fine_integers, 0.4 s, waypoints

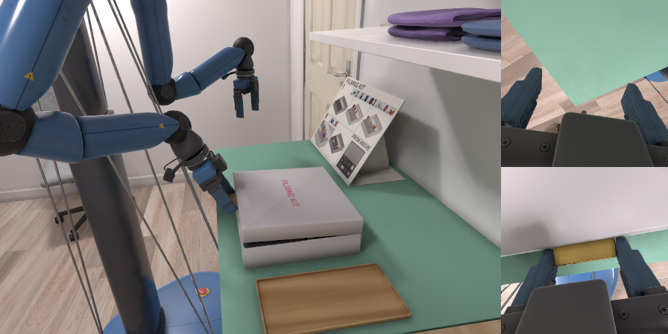R 229 -170 105, 46 0 -89, 0 -100 0, 70. L 339 326 187, 0 0 -100, -64 -77 0, 94. Base. Camera 224 -867 517, 8 90 -43, 99 -12 -6
22923,-16959,10452,-30514,11,-7466,6992,33881,32575,18718,29504,-10723,24,9400,0,0,0

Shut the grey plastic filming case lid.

22702,-16904,9967,-30642,130,-7186,6705,33839,32590,18726,29502,-10722,32,9384,-4,-4,-2
